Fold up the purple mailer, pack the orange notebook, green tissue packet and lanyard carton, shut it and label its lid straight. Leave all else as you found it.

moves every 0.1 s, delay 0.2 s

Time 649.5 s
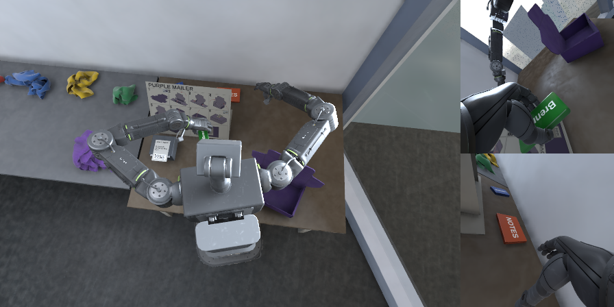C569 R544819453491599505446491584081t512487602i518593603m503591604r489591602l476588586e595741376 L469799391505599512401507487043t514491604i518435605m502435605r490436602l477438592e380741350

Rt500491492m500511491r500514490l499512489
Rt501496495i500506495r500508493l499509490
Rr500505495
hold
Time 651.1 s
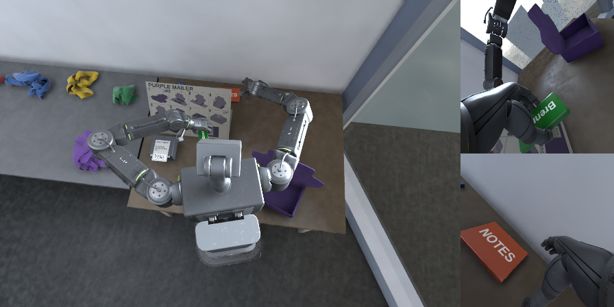C569 R523828466484599501489497599081t513476595i518602597m503603598r490601596l476598578e574751389 L469799391505599512401507487043t513491604i518435605m502435605r490436602l477438592e380741350

R461511505t500504502i500496502m500498501e459514507
R461511503t500499499i500499500m500500501e459513505
R466509502t500499500e464513503
R477505501t500499500i500502499e475509501
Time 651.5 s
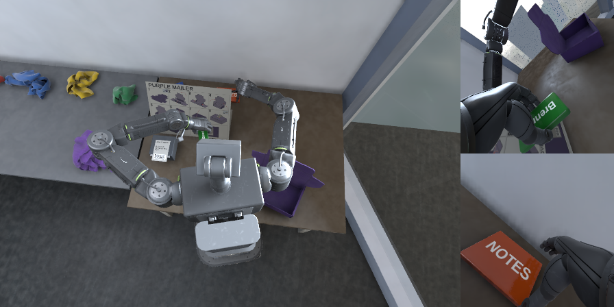C569 R511832469483598501498498600081t513480598i518598599m503599599r490599597l476597579e561756392 L469799391505599512401507487043t513491604i518435605m502435605r490436602l477438592e380741350

Re485505501
hold
hold
hold
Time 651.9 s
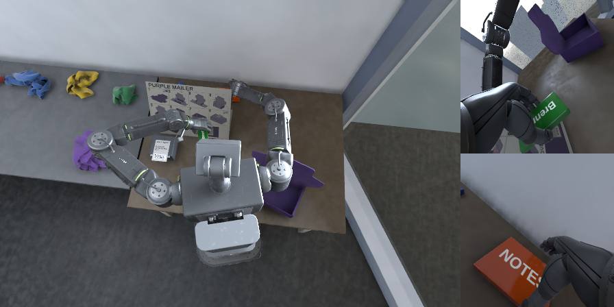C569 R502835470483599502499498600081t513480598i518599598m503599600r490599597l476597579e553758393 L469799391505599512401507487043t513491604i518435605m502435605r490436602l477438592e380741350

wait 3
R501499498
hold
hold
Lt500489499m501503499
hold
hold
R501505499
R501511499
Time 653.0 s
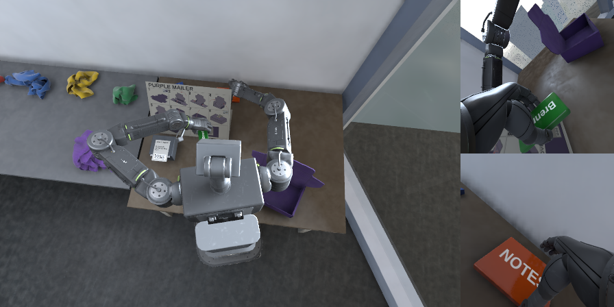C569 R502835470483598502499498600081t513480598i518599598m503599600r490599597l476597579e553758393 L469799391505599512401507487043t513491604i518435605m503435605r490436602l477438592e380741350

R501516500
R501516500
R501512500
R501507499
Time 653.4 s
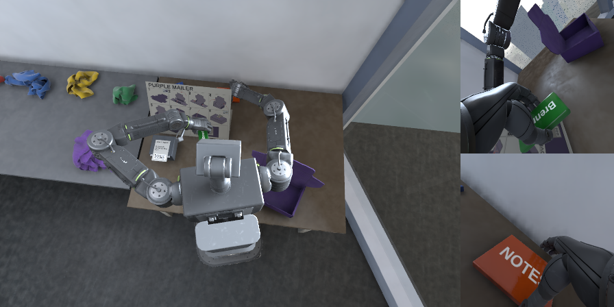C569 R502838470483598502499498600081t513480598i518599598m503599600r490599597l476597579e551760392 L469799391505599512401507487043t513491604i518435605m503436605r490436602l477438592e380741350

hold
Rt500503501i500497502m500496502r500497502l500497502
Rt500505502i500495503m500494503r500495503l500495504
Ri500494503m500494503r500495503
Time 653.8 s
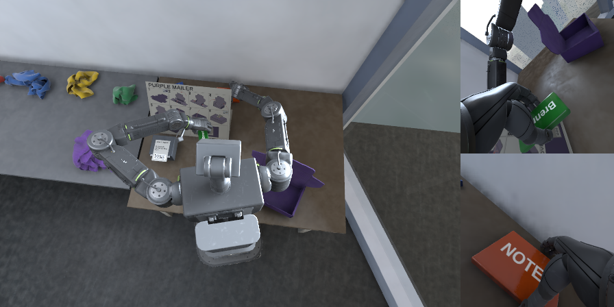C569 R503841471483598502499498600081t513480598i518599598m503599600r490599597l476597579e549763392 L469799391505599512401507487043t513491604i518435605m503436605r490436602l477438592e380741350

Rt500503502i500494503m500495503r500495503l500495504
Ri500495503m500495502r500495503l500495503
Rt500501501m500495502r500495502l500494504
Rt500503502i500495502m500495501r500494501
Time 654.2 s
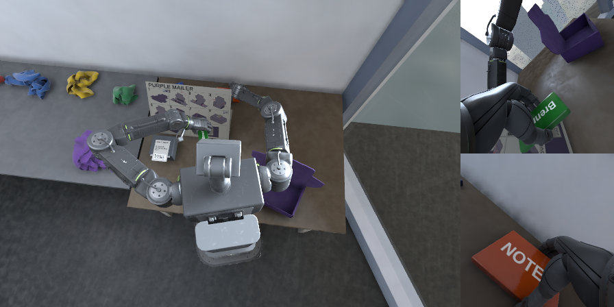C569 R503841471483598502499498600081t513484600i518593602m503593604r490594600l476591583e549763392 L469799391505599512401507487043t513491604i518435605m503436605r490436602l477438592e380741350

Rt500505503i500495502r500495500l500498501
Rt500501500i500498501m500495500r500495500l501498501
Ri500501500m500495500r500495500l501496502
Rm500495500r500498500l500495502 Lt501489499m500502500r500503499
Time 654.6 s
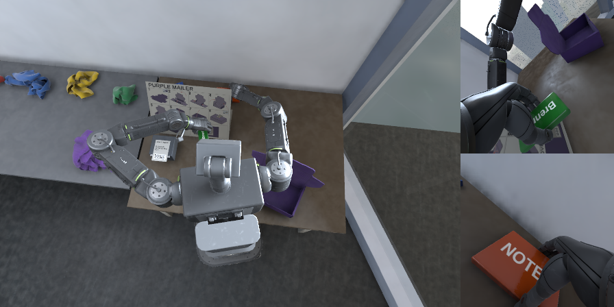C569 R503841471483598502499498600081t512485602i518589604m503588605r490587602l476586587e549763392 L469799391505599512401507487043t513491604i518435605m503436605r490436602l477438592e380741350

Rm500494500r500501500
Rl500497501
Rt500505502i500498501m500499501r500499500l500502499
Rt500512504i500495502m500498501
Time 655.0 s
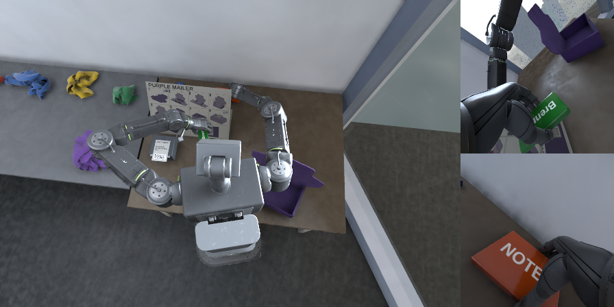C569 R503841471483598502498498600081t513484601i518589604m504585605r490584602l477580590e549763392 L469799391505599512401507487043t514491604i518435605m503435605r490437602l477438592e380741350

Rt500518504i500492502m500496501r500498500
Ri500491503m500494501r500497500
Rt499516503m500493500
Rt498514503r500496501l500507496
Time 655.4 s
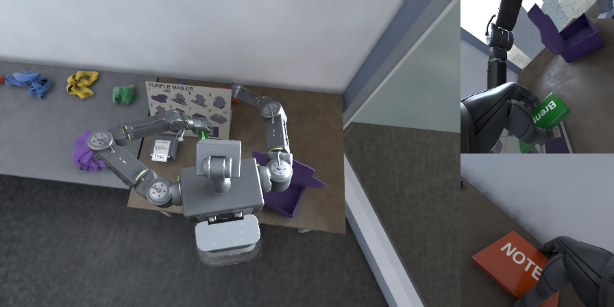C569 R503841470483598502499498600081t513487602i518588605m503585605r490584602l477582589e549763392 L469799391505599512401507487043t514491604i518435605m503435605r490437602l477438592e380741350

Rm500492500r500495501
hold
Lt499489499r500502500
hold
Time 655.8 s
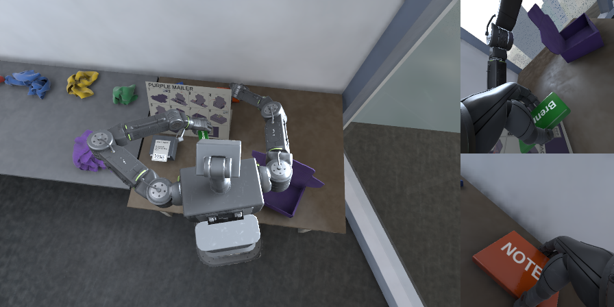C569 R503841470483598502498498600081t514487602i518588604m503586605r490585602l477587586e549763392 L469799391505599512401507487043t514491604i518435605m503435605r490437602l477438592e380741350

R501499499
R501491499
R503483499
R514479497
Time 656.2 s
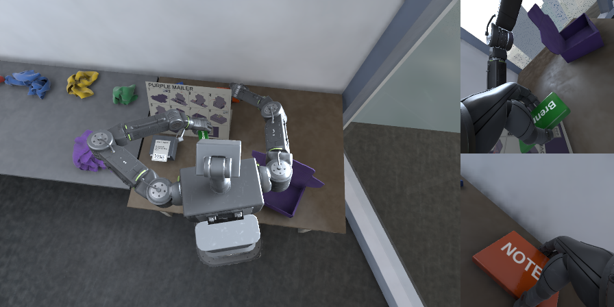C569 R503841470483598501498498600081t513487602i518588605m503586605r490584602l477589585e549763392 L469799391505599512401507487043t514491604i518435605m503435605r489436602l477438592e380741350

R526478495
R538480494t497514502l500501499e537481499
R544481493
R547482493
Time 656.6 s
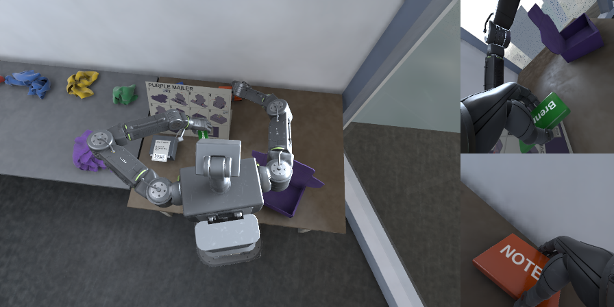C569 R507835470483599502499498600081t513487602i518588605m503586605r490584602l477589585e555759392 L469799391505599512401507487043t514491604i518435605m503435605r489436602l477438592e380741350

R547481491
R544475488500499500500t497511502i499489503m501490501
R540467485500498500500
R534457481
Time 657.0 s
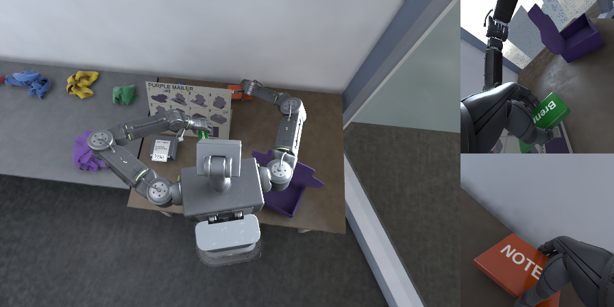C569 R521830468483598502499498600081t513489603i518589604m503587605r489586602l477590584e568753390 L469799391505599512401507487043t514491604i518435605m503435605r489436602l477438592e380741350

R529448477500497501500e543466481 Lt498490499
R526441475500496501500i500492502m501492500
R524438473500496501500
R521437473500496501500
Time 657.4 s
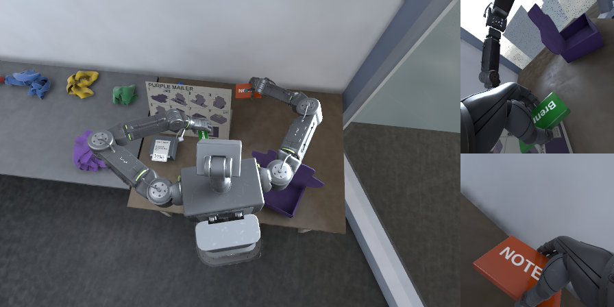C569 R532817463482598502496497600081t512487602i518587605m503586605r489585602l477590584e582746385 L469799391505599512401507487043t513491604i518435605m503435605r489436602l477438592e380741350

R517436473500496501500
R511435473500495501500
R506434473500495501500e522476476
R500434474501495501500
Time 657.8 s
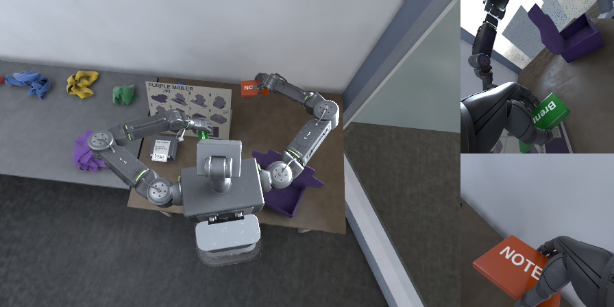C569 R538798455481598502492496600081t512488602i518587605m503586605r489585602l477590584e595736376 L469799391505599512401507487043t513491604i518435605m503435605r489436602l477438592e380741350

R495433474501494501500
R491433474501494501500
R489432475500494501500 Lt500489499m500503499
R487432475500494501500e503479490
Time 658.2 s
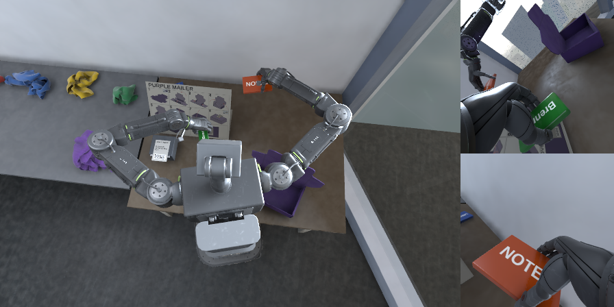C569 R539778447480598503487495599081t512488602i518587605m503586605r489585602l477590584e602729368 L469799391505599512401507487043t513491604i518435605m503435605r489436602l477438592e380741350

R487435476500495501500e501480492
R490452481e500483494
R494471488500497500500t498511502i499491502r501494501
hold
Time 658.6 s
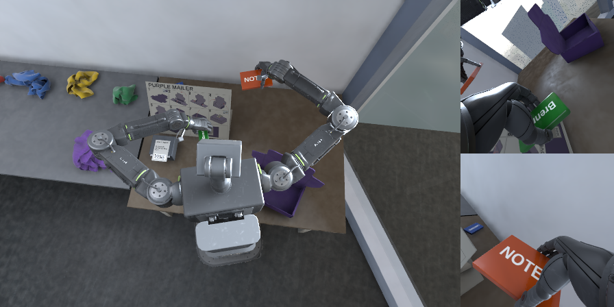C569 R535761441479598502482494598081t512488602i518587605m503586605r490585602l477590584e604724364 L469799391505599512401507487043t513491604i518435605m503436605r489436602l477438592e380741350

R499495498500499500500
hold
hold
hold
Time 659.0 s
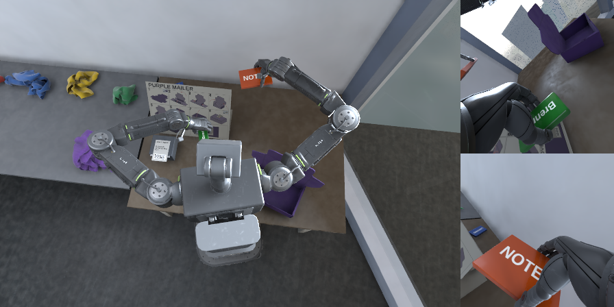C569 R534754438479598501480494598081t512488602i517587605m503586605r490585602l477590584e604721363 L469799391505599512401507487043t513491604i518435605m503436605r489436602l477438592e380741350

hold
R499499499
R498499499
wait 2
Lt501489500
hold
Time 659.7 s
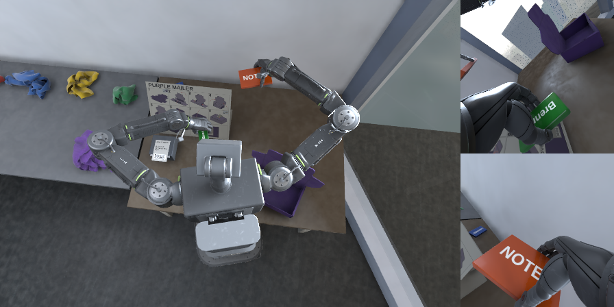C569 R534754438479598502480494598081t512488602i517587605m503586605r490585602l477590584e603721364 L469799391505599512401507487043t513491604i518435605m503436605r489436602l477438592e380741350

hold
B498501497
B492504488
Rt499511502r500494501 B484508475
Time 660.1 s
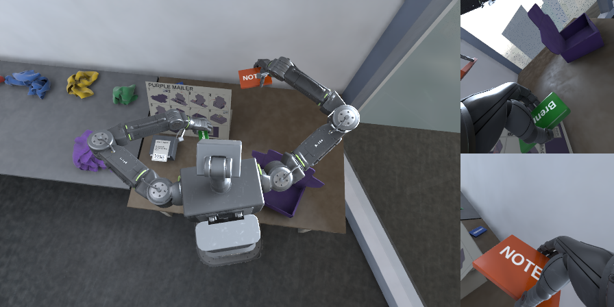C569 R534754438479598502480494598081t512488602i517587605m503586605r490585602l477590584e603721364 L469799391505599512401507487043t514491605i518435605m503436605r489436602l477438592e380741350

B476512461
B468517448
B462521438
B457524431
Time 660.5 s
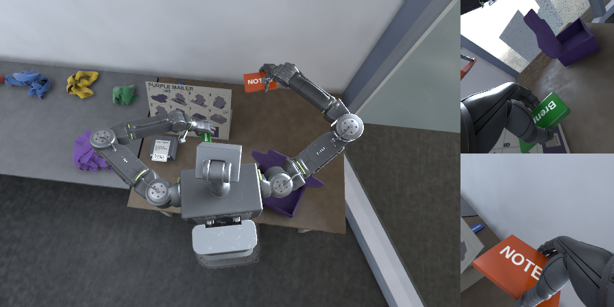C569 R541754430479598503486494599081t513488602i517587605m503586605r490585602l477590584e606721350 L473799387506599511400507494043t514491605i518435605m503436605r489436602l477438592e381741351

B455526426
B453527422
Lt499489499 B453527421
B454526424
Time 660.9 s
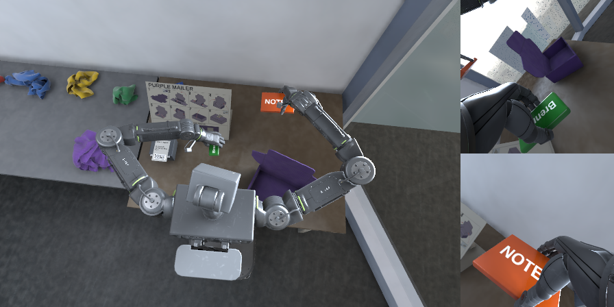C569 R559754400480598507506494600081t513488602i517587605m503586605r490585602l477590584e607721310 L484799370508599510401507513043t514491605i518435605m503436605r489436602l477438592e387741354

B457525429
B461522436
B466518445
B473514457
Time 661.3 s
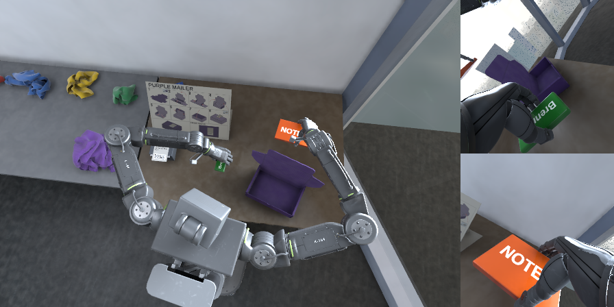C569 R571754367482598511525494597081t513488602i517587605m503586605r490585602l477590584e599721265 L492799353510599509406507532043t514491605i518435605m503436605r489436602l477438592e394741356

B481510469
B490505483
hold
hold
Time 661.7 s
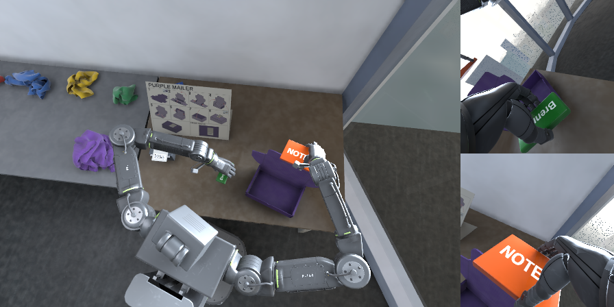C569 R575753340484598514540494592081t513488602i517587605m503586605r490585602l477590584e589721239 L495799338511599507412507547043t514491605i518435605m503436605r489436602l477438592e399741357

hold
hold
Rt497511502r500493501
hold
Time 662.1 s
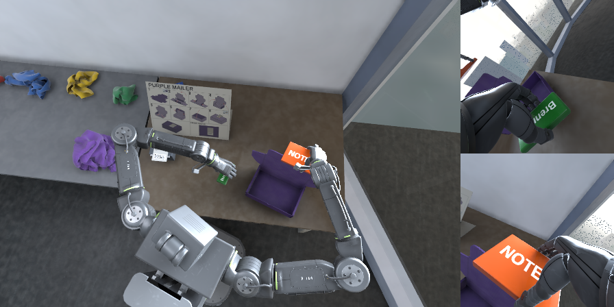C569 R576754339484598513541494591081t513488602i517587605m503586605r490585602l477590584e589721238 L496799338511599506412507547043t514491605i518435605m503436605r489436602l477438592e399741357

hold
hold
R488501487501501499500
R477504475502502498500
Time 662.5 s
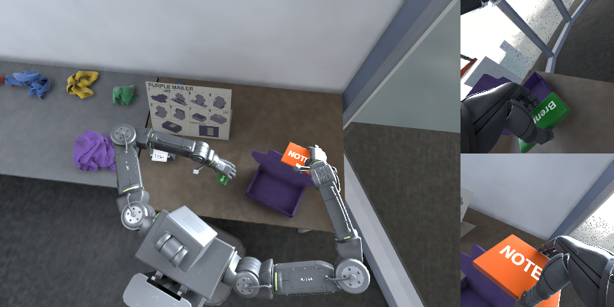C569 R576753338484598514541494591081t513488602i517587605m503586605r489584602l477590584e589721237 L495799338511599507412507547043t514491605i518435605m503436605r489436602l477438592e399741357

R469517466503502498500
R468531465502502498500
R471547470
R475556476 Lt498490499m500502500
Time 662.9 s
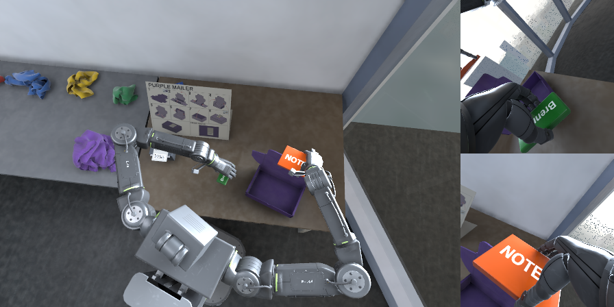C569 R572755335485598515542492591081t513488602i517587605m503586605r489584602l477590584e589723233 L495799338511599507412507547043t514491605i518435605m503436605r489436602l477438592e399741357

R480561482498499500500e503518495
R484563486497498500500e502515502
R488565490496498501500
R492566494496497501500
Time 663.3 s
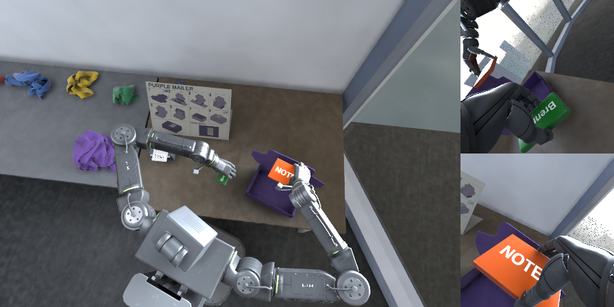C569 R564769326487598517543490590081t513488602i517587605m503586605r489584602l477590584e590729228 L495799338511599507412507547043t513491605i518435605m503435605r489436602l477438592e399741357

R495567497496497501500
R497567499496497501500
R499567500497498501500e501518522
R500564501498498501500
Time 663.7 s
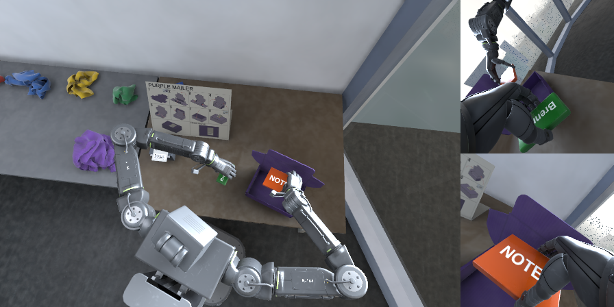C569 R560789323486598512541494591081t513488602i517587605m503586605r489584602l477590584e591734230 L495799338511599507412507547043t512491605i518436605m503435605r489436602l477438592e399741357

R500547500 Lt500489499
R499527500499499500500
R499510499
hold
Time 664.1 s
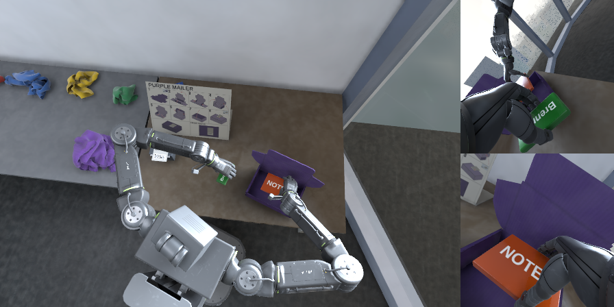C569 R560812324484598508538498592081t513488602i517587605m503586605r489584602l477590584e591740236 L495799338511599507412507547043t513491605i518435605m503435605r489436602l477438592e399741357

R499500499t496511502i500490503r501494501
hold
hold
hold
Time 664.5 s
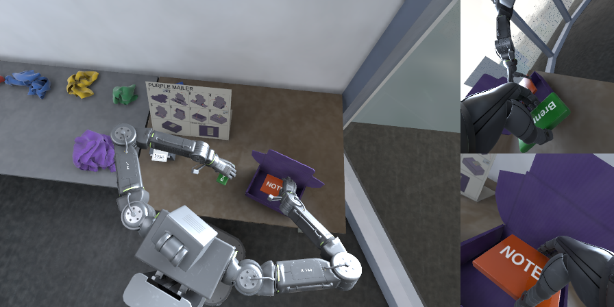C569 R560814324485598508538498592081t513488602i517587605m503586605r489584602l477590584e591741237 L495799338511599507412507547043t513491605i518435605m503435605r489436602l477438592e399741357

R500499500
hold
Rt499511502i500492502
hold
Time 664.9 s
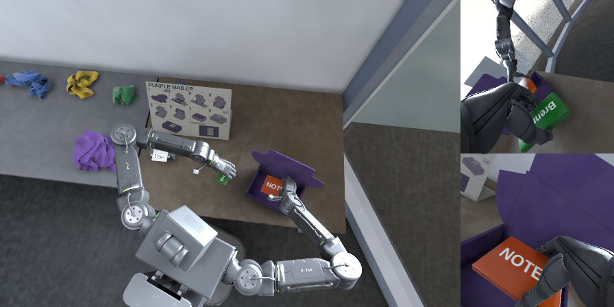C569 R560815324485598508538498592081t512487602i518586605m504585605r490584602l477590584e591741238 L495799338511599507412507547043t513491605i518435605m503435605r489436602l477438592e399741357

hold
R499514499 Lt501489499
R499529499500501500500
R499543499t500516503i500498500m499490500r500497501
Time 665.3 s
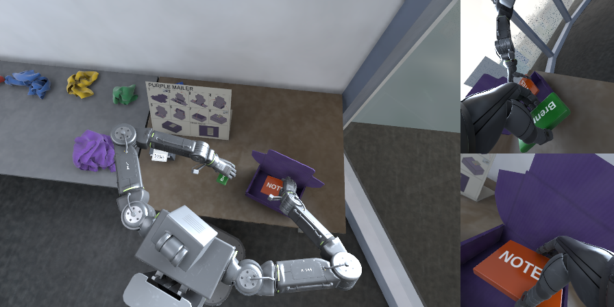C569 R560815324485598508538499592081t513489603i518580607m504586605r490585602l477590584e591741238 L495799338511599507412507547043t513491605i518435605m503435605r489436602l477438592e399741357

R499550499t502516503i500495499m499493500r500499500
R499549499t501499500i500510497m499499500l499499502
R499536498t500497499i500509497m500496500r500497499l500497503
Rt500494498i500505498m500495500r500497499
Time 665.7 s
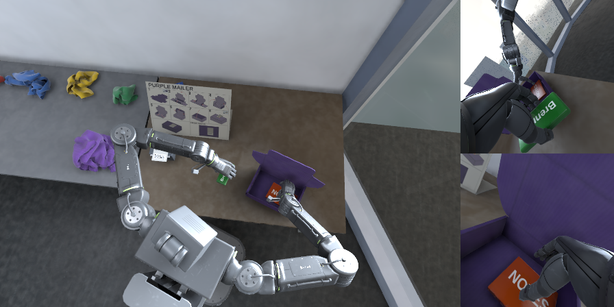C569 R560823324485598508539499592061t512502605i518574608m504576605r490581603l477590584e591747241 L495799338511599507412507547043t514491605i518435605m503435605r489436602l477438592e399741357

Rt500500499i500497499r500496500l500496502
R499502499t500502500i500495500m500495500r500495500l500496502
Rt500504500i500495500m500495500r500495500l500495502
Rt500504500i500494500m500495500r500495500l500495502
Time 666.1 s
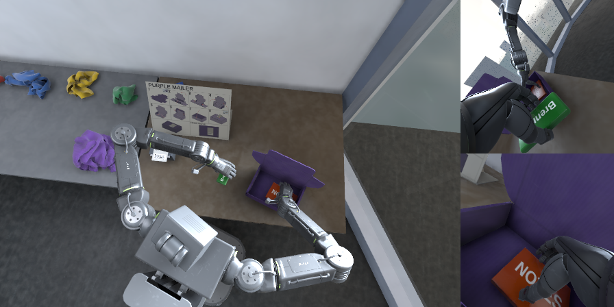C569 R560834324484598508539499592061t513501605i518579605m503570605r490577602l477586587e590752243 L495799338511599507412507547043t514491605i518435605m503435605r489436602l477438592e399741357

Ri500495500m500495500r500495500l499495502
R499506499t500504500i500495500m500495500r500495500l499494501
R499516498t500502500i500498500m500498500r500499500
R499519498t500495500i500506500m500515500r500509500l499505498
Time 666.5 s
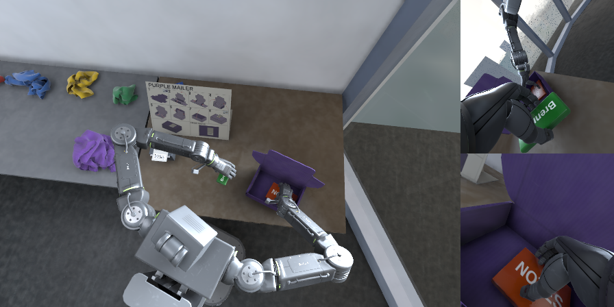C569 R560834324485598508539499592050t513506605i518572605m503564605r490570602l478576591e590752243 L495799338511599507412507547043t514491605i518435605m503435605r489436602l477438592e399741357

Rt500488500i500512500m500521500r500514500l500510497
Rt500482498i500514500m500529500r500517500l500513495
Rt500472493i500517496m500531496r499521497l499516492
Rt501467489i500514495m500531492r500516496l499515491
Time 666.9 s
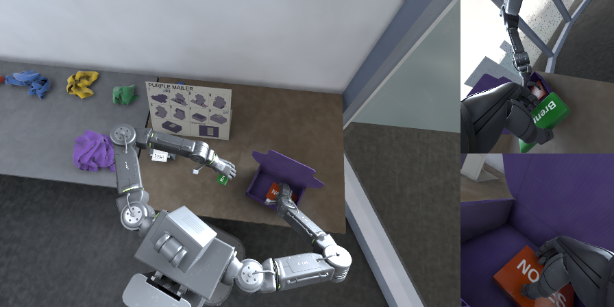C569 R560837324485598508539498592053t513507605i518577605m503569605r490576602l477575592e590754244 L495798337511599507412507547043t514491605i518435605m503435605r489436602l477438592e399741357

Rt500471488m500513496 Lt499490499
Rt500488493m500499499r500503498l499506496
Rt500503501i500501499m500493502
Rt501507504l499503498
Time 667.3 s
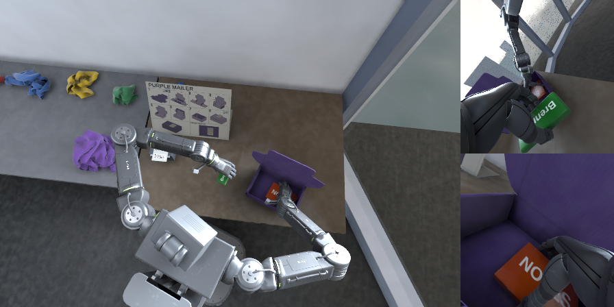C569 R560840324484599507539500592081t513476597i518595601m503604599r490597599l477591584e590755244 L496799338511599506412507547043t514491605i518435605m503435605r489436602l477438592e399741357

R499499500t501507504l500501499
Rt501504503
Rt500502501
Rt498501500
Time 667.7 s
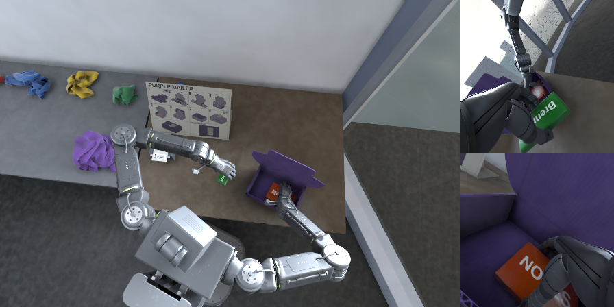C569 R560840323485598508539499592081t514480598i518596600m503597601r490597598l476594581e590755244 L495799338511599507412507547043t513491605i518435605m503435605r489436602l477438592e399741357

hold
hold
Rt500503502i500497502m500497502r500496502l500497502
Rt500505503i500496503m500495503r500495503l500495504
Ri500495503m500495503r500495503
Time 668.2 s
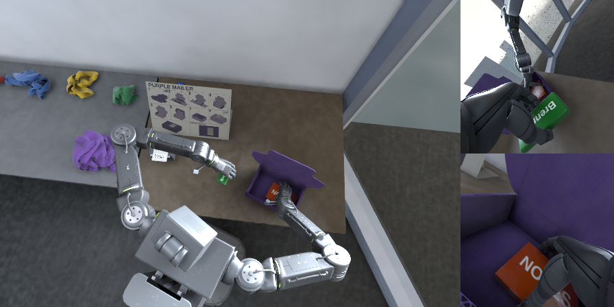C569 R560840324485598508539499592081t513482599i518596600m503597601r490597598l476594581e590755244 L495799338511599507412507547043t513491605i518435605m503435605r489436602l477438592e399741357

Rt500506502i500493503m500495502r500495502l500496503
Rt500502501i500493503m500495502r500494501l500495503
Ri500499500m500495501
Rm500496500r500494500
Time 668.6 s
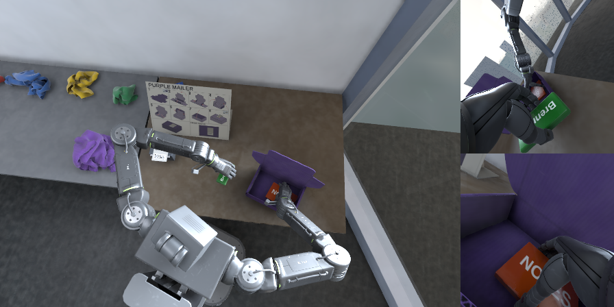C569 R560840324485598508539499592081t513487602i518591604m503591605r490591602l476589585e590755244 L495799338511599507412507547043t513491605i518435605m503435605r489436602l477438592e399741357

Rm500495500r500494500
Rt500504501i500499500m499500500r500497500l500499501
Rt500509503i500497501m500500501l500497501
Rt500514504i500495502m500499501
Rt500516504i500494502m500497500r500498501
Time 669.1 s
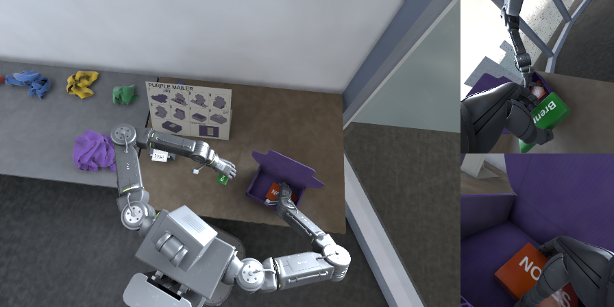C569 R560840324485598508539498592081t513486602i518589604m503587605r490584602l476585587e590755244 L495799338511599507412507547043t513491605i518435605m503435605r489436602l477438592e399741357

Rr500497501
Rt500514503i500493502
R498500500m500496500
R493500503501499500500
R488499506501498500500
R483499508500497500500
